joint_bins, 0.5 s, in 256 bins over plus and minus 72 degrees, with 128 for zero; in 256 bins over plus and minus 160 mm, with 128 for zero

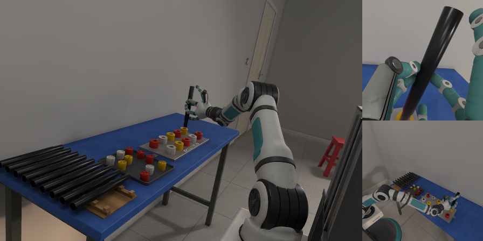R joints 58 45 75 123 46 -7, 640 -637 187, 94 -35 -1, -29 -75 -59, 66, tips 0 -18 146, 97 -32 140, 11 17 147, -50 68 147, -17 -7 147. Torso joints 424. Base. Camera 46 652 475, 42 -87 -26, -87 -47 17

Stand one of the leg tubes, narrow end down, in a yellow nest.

127 133 128 137 134 115 82 128 128 128 128 128 128 128 128 128 128 128 128 128 128 128 128 128 128 128
